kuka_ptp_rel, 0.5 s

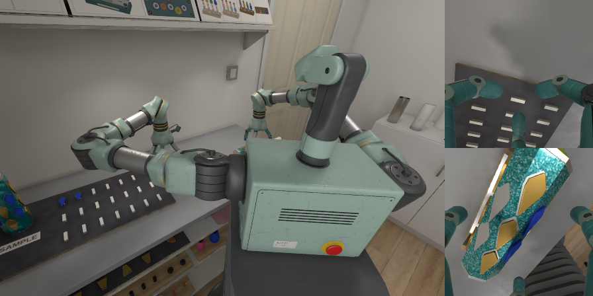R joints 108 -6 -127 57 -77 88 -16, 575 24 116, -5 -4 -100, -77 -64 7, 138, tips 0 -77 146, 67 39 147, -67 39 147. L joints 72 77 -66 109 -133 121 -106, 401 452 116, 0 -1 -100, -10 -100 1, 43, tips 0 30 132, 26 -15 132, -25 -15 133. Torso joints 333. Base. Camera -335 196 659, 84 0 -54, 3 -100 5

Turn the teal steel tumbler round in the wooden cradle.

R: PTP_REL {A1 0.04, A2 -0.01, A3 0.01, A4 0.07, A5 -0.01, A6 -0.02, A7 0.07}
R: GRIP(138.5)
L: PTP_REL {A1 -0.09, A2 0.13, A3 0.00, A4 -0.02, A5 0.10, A6 -0.19, A7 -0.03}
L: GRIP(43.8)
